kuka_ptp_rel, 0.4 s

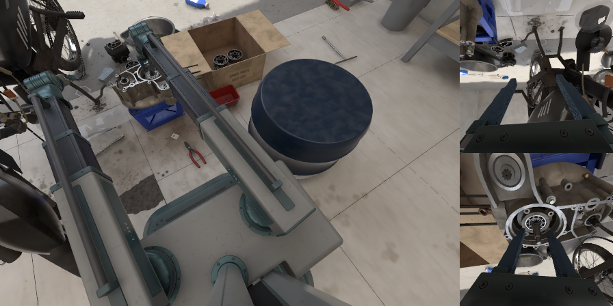R joints -5 160 165 0 -65 20, 875 -98 332, 43 4 -90, 22 96 15, 44. L joints 5 110 127 0 -36 0, 877 248 407, 81 7 -59, -9 100 0, 80. Torso joints 59. Camera 15 -31 988, 38 -22 -90, -51 -86 0

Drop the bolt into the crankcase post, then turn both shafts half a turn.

R: PTP_REL {A1 0.07, A2 36.5, A3 36.5, A4 0.12, A5 -14.98, A6 6.33}
